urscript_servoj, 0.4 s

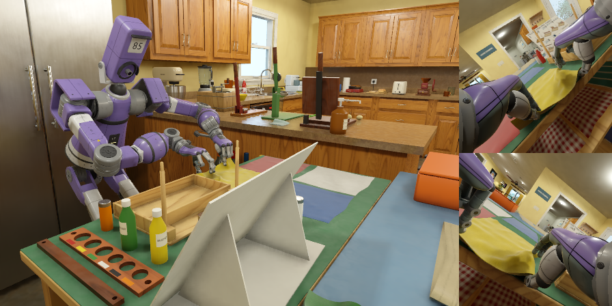R joints 90 9 -82 106 -9 -95 81, 554 89 31, 50 0 -87, 87 0 50, 50, tips 15 15 124, 23 79 126, 6 80 125, -10 40 66. L joints 64 75 -45 124 37 -37 43, 529 241 29, 32 -11 -94, -88 32 -34, 0, tips 9 -41 125, 18 -47 124, 6 -45 63, -10 -43 55. Torso joints 320. Base. Camera 1345 -767 424, -60 76 -26, 79 62 1
servoj([1.5686, 0.1579, -1.4260, 1.8419, -0.1592, -1.6564, 1.4151]) # right
rq_move(123) # right
set_thumb([0.015, 0.015, 0.124]) # right
set_index([0.023, 0.079, 0.126]) # right
set_middle([0.006, 0.080, 0.125]) # right
set_ring([-0.010, 0.040, 0.066]) # right
servoj([1.1161, 1.3110, -0.7877, 2.1627, 0.6405, -0.6400, 0.7483]) # left
rq_move(255) # left
set_thumb([0.009, -0.041, 0.125]) # left
set_index([0.018, -0.047, 0.124]) # left
set_middle([0.006, -0.045, 0.063]) # left
set_ring([-0.010, -0.043, 0.055]) # left
set_torso([0.320])
set_base([0.000, 0.000, 0.0000])

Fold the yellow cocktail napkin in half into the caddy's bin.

servoj([1.5709, 0.1820, -1.4143, 1.8420, -0.1504, -1.6323, 1.4085]) # right
rq_move(124) # right
set_middle([0.006, 0.079, 0.126]) # right
set_thumb([0.016, -0.058, 0.120]) # left
set_index([0.019, -0.036, 0.120]) # left
set_ring([-0.010, -0.043, 0.056]) # left
set_base([0.000, 0.000, 0.0002])
